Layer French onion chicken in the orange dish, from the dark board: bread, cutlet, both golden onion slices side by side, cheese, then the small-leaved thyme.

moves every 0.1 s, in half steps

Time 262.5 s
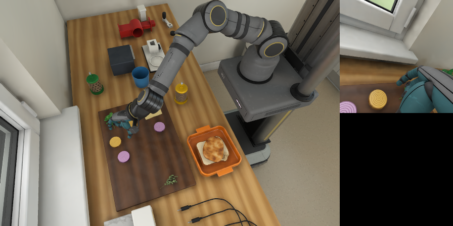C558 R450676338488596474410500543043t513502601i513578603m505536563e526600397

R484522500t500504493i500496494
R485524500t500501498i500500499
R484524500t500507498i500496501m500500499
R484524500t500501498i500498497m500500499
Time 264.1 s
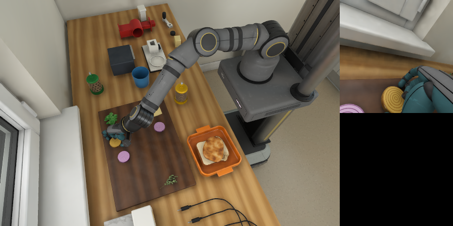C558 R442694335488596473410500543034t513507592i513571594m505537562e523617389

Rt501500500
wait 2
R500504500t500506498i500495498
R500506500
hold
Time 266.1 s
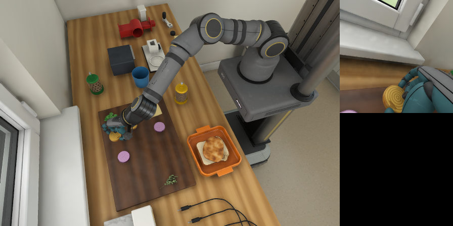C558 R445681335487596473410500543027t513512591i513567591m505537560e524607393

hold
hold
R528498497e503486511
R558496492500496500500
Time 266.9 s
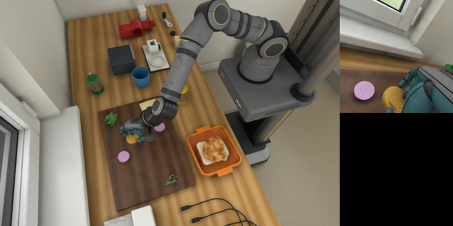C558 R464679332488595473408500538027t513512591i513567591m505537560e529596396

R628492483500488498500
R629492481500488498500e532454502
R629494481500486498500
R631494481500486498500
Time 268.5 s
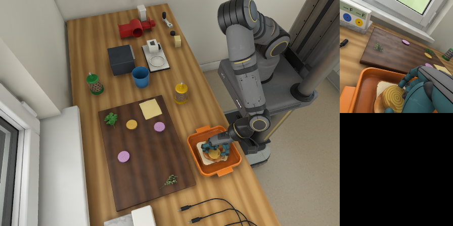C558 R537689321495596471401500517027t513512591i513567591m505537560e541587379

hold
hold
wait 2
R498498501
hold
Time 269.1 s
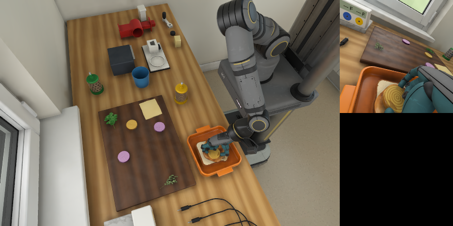C558 R537689321495596471401500517027t513512591i513567591m505537560e541587379

hold
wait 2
Rt500498501i500501501m500500501
Rt500496502i500504502m500500502
Rt500495502i500504502
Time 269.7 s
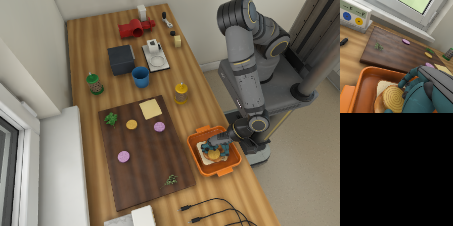C558 R537689321495596471401500517030t513510592i513569593m505536562e541587379

hold
hold
R500496502i500501500
R500494502
R497482503
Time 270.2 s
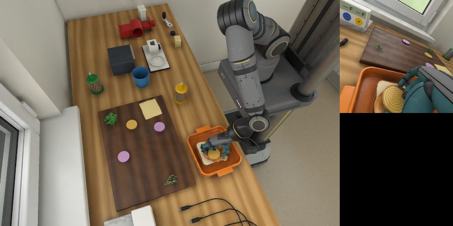C558 R537689321495596471401500517034t513507593i513571593m505536562e541587380

R493464504
R483442508e516462541
R471426515500504500500
R448424526500512500500
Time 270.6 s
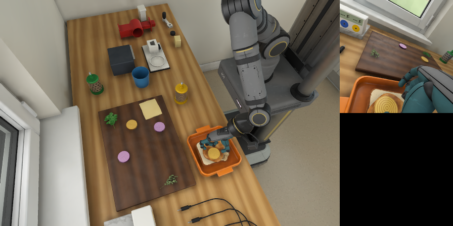C558 R535680322495596471402500518034t513507593i513572593m505536562e544581386

R427434537500520502500
R406456546498524501500
R397478550498528501500
R390496553498530501500
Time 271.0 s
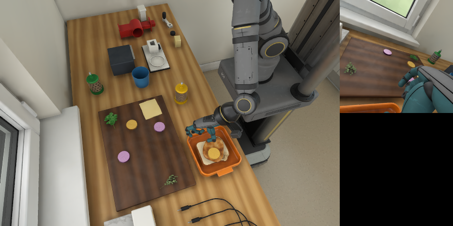C558 R520671330491595471405500531034t513507593i513572593m505536562e548574396

R389504555498534501500
R389506555498534501500e472520522
R391504555498534501500e468524521
R389504555498534501500
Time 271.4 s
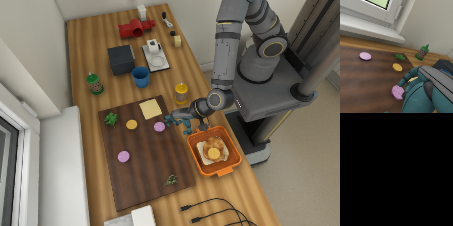C558 R500672339484595472413500550034t513507593i513572593m505537562e543577400

R390506553497532503500
R392506553497530503500
R394506554500528502500
R400504551500522502500
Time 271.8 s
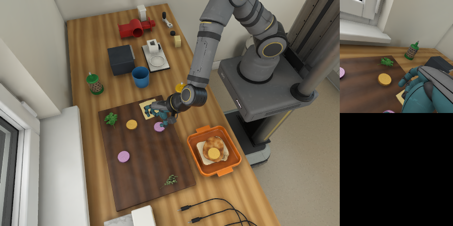C558 R480673349478594475425500566034t513507593i513572593m505537562e538582402

R411504543500516502500
R434502531
R465502518
R488500507500502500500
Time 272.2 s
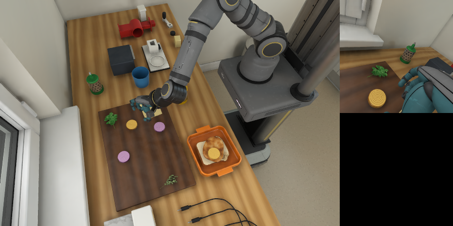C558 R467674355476594476429500571034t513507593i513572593m505537562e534586403

hold
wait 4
R500500500
hold
hold
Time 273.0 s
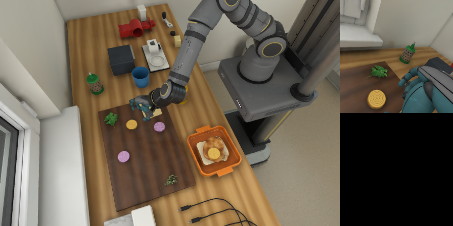C558 R466674355476594476430500571034t513507593i513572593m505537562e534587403

R487520503
R472542505
R459564508
R454570509
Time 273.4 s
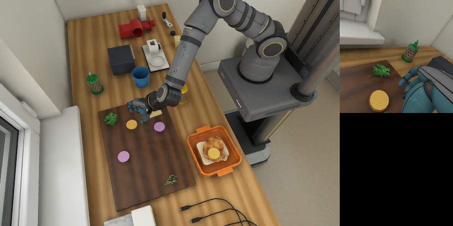C558 R462680355476594476430500571034t513507593i513572593m505537562e531591402

R462570505e467560492
R472564497
R483552496
R489538493
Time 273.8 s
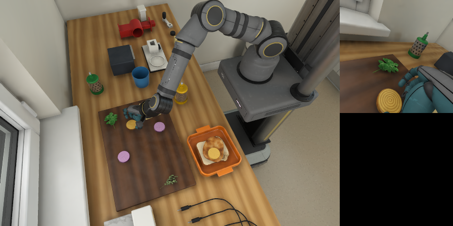C558 R457692355476594477430500571034t513507593i513572593m505537562e525601400

R495522495
hold
hold
hold
R498504501t500506498i500495498
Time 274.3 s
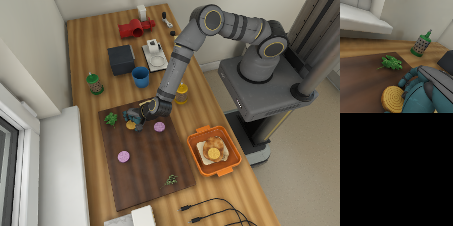C558 R456694355476594476430500571034t513507592i513572593m505537562e525603399

R498506501
R498506501
R500506500t499503500i500496500
Rt499501500i500499500m500500499
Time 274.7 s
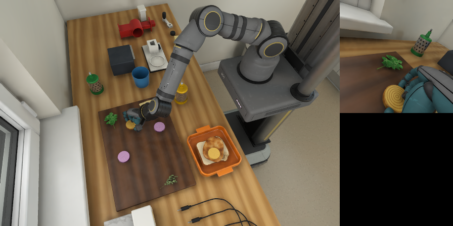C558 R456695355476594476430500571027t514512591i513567591m505537562e524604399

hold
Ri500499500m500500498
R502502500
R502492500
R502478500
R502458499t500501500
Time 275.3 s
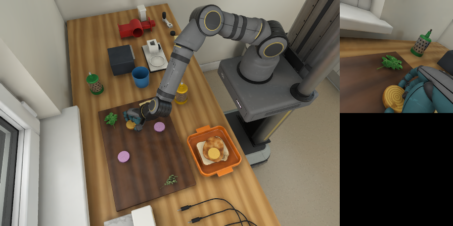C558 R456694355476594476430500571027t513512591i513567591m505537560e525603399

R506442500
R513434497
R517436496
R514458495
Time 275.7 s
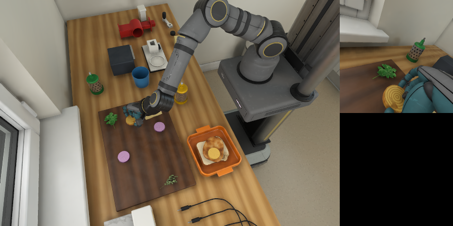C558 R458683354476594476430500571027t513512591i513567591m505537560e528596401

R507480498
hold
R500498502
hold
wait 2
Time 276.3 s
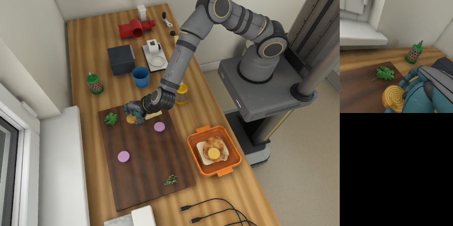C558 R459681354476594476430500571027t513512591i513567591m505537560e529594401

R526498494500496500500
R557496488500492500500
R590492479500488500500
R608492474500484500500e530456503
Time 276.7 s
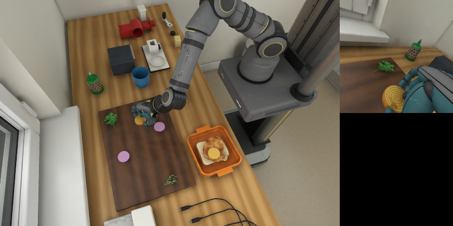C558 R470680351477594475426500568027t513512591i513567591m505537560e532590401

R619492470498480500500e532456502
R625492470500478500500e535458501
R627492470500476500500
R628492468500476498500
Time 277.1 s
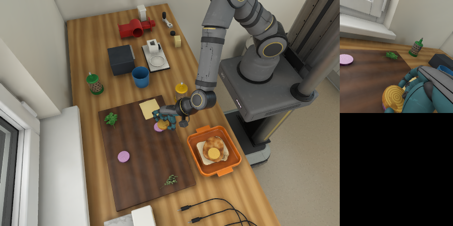C558 R492678346480594472418499557027t513512591i513567591m505537560e538582401

R628492468500476498500
R628492468500476498500
R627492470500476498500
R625492470500476498500e528482478
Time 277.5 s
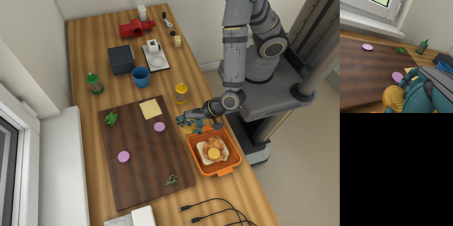C558 R516677340485594469410500544027t513512591i513567591m505537560e545576398

R623498469500478498500e518492471
R619510468500482500500e504506460
R599534475500488500500e486528443
R570556483
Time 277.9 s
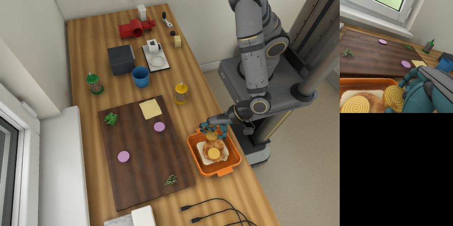C558 R536680335487594468406499534027t513512591i513567591m505537560e547577391

R537564493500496498500
R513556497
R501534502
hold
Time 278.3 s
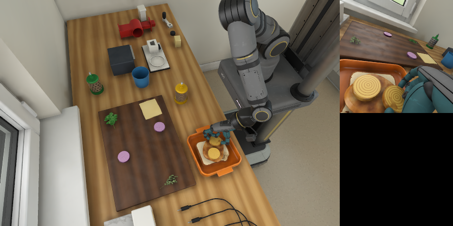C558 R539689334489594468406500533027t513512591i513567591m505537560e542584382

R500502502
hold
hold
hold
Rt500500501i500500501
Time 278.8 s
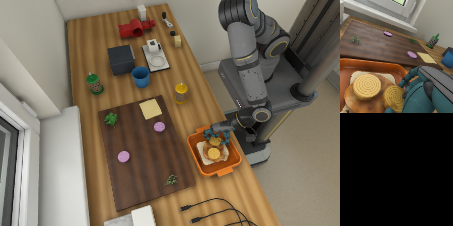C558 R540689334489594468406500533027t513512591i513567591m505537560e542585382

R498498501t500497502i500503502m500500501
Rt500495502i500504502m500500502
hold
hold
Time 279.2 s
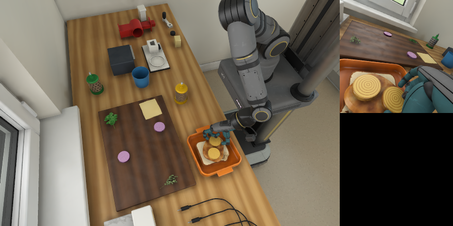C558 R539689334489594468406500533033t513508593i513571594m505536562e542585382

hold
R500496502
R500492502
R495474503
R489454503
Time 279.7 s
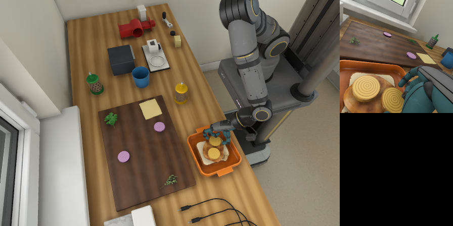C558 R539688334489594468406500533033t513508593i513571594m505537562e542583383

R472430503502496500500
R455420505504490499500e549438574
R428426515508480500500e553442584
R406444528513474499500
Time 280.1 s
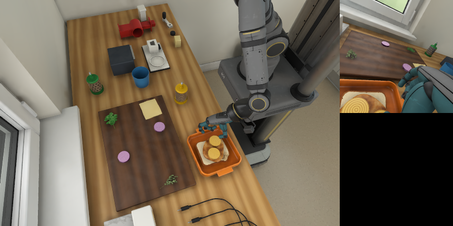C558 R532675335491595470404499528034t513508593i513571594m505537562e550573395

R391466539515468500500
R386484543516464500500
R384496543516462500500
R382500542518460501500
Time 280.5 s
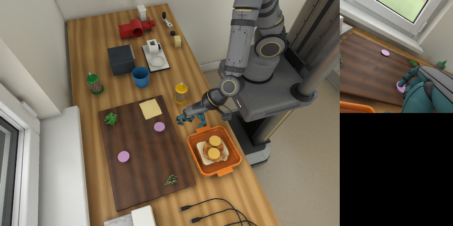C558 R512671342496597478400498507034t513508593i513571594m505537562e555569405

R387502546518460501500
R393502556518460502500e476518539
R406502563516462502500
R417502568514466501500
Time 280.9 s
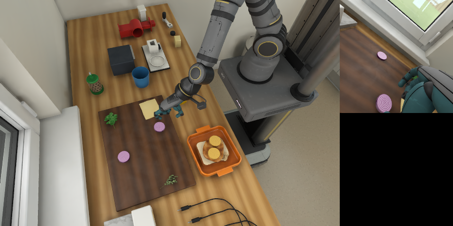C558 R493671352500599489402498482034t513508593i513571594m505537562e551572412

R431502567512472501500
R442502568512476501500
R448502567510478501500
R452502568510480501500
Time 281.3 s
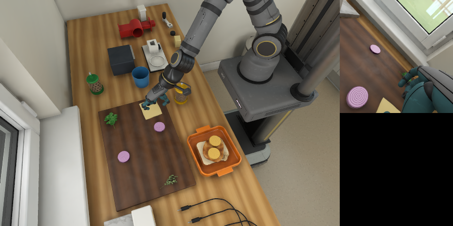C558 R482672364501600496406500466034t513508593i513571594m505537562e549574416

R454502567508484500500
R460500562506488500500
R473500543
R488500522502496500500
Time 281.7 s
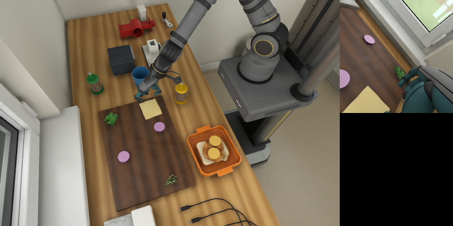C558 R474672375502600500409502459034t513508593i513571594m505537562e547578425

hold
hold
hold
R493514496t500502499i500498498
